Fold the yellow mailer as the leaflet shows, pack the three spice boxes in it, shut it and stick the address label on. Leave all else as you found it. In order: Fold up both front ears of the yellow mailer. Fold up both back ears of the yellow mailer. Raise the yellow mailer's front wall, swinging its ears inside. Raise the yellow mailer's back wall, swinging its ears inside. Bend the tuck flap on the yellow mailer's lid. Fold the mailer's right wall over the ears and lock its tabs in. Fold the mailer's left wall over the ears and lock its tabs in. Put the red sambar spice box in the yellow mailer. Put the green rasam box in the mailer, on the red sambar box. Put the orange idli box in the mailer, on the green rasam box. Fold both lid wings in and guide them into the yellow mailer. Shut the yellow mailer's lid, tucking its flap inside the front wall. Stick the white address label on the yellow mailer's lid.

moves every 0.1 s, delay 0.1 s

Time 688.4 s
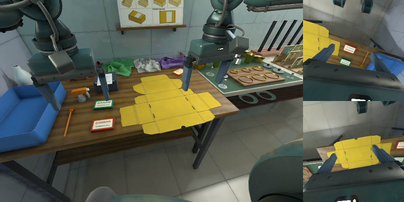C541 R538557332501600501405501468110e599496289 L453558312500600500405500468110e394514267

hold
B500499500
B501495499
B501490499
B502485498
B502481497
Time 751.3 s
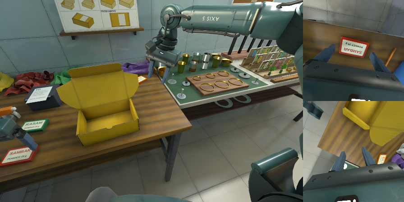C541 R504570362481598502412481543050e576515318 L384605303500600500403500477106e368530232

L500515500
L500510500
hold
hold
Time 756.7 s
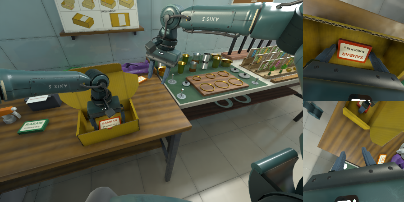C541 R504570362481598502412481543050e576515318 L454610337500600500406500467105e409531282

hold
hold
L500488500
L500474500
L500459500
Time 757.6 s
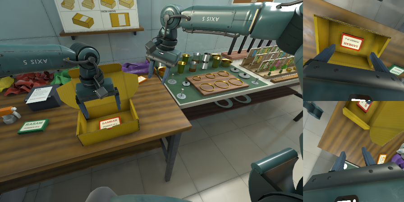C541 R504570362481598502412481543050e576515318 L451588335500600500408500461105e406521278

L467490477500482500468e473486474
L465497476499481500500
L464498477499482500500
L464499479500482500500
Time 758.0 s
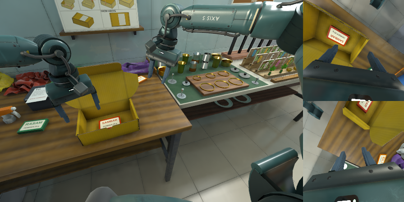C541 R504569362481598502412481543050e576515318 L437583325500600500421500439087e395514267

L464500481500481500500
L462501488499481500500
L461503494499482500500e485502482
L459505500500482501500e489502486
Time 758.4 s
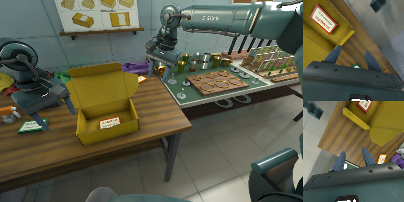C541 R504569362480598502412481543050e576515318 L421583319500600500441500420073e384514256

L459506504500481501500e491504489
L459507506500481500500e492507492
L459508507500482500500e494506495
L460509510500482500500e496508499
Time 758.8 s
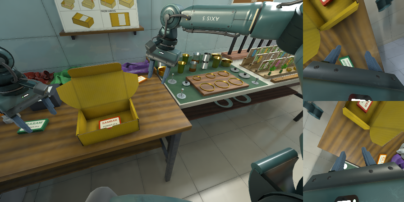C541 R504570362481598502412481543050e576515318 L404586320500600500465500406073e380516251

L462511513500481500500
L464514517500481501500
L466515520500482501500
L467516521501482500500
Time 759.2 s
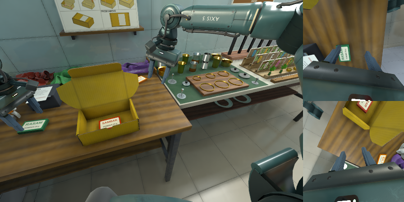C541 R504570362481598502412481543050e576515318 L388591326500600500492500400073e379520252

L468516520501482500500
L474513517500485501500
L482509513500490501500
L490504507501494501500
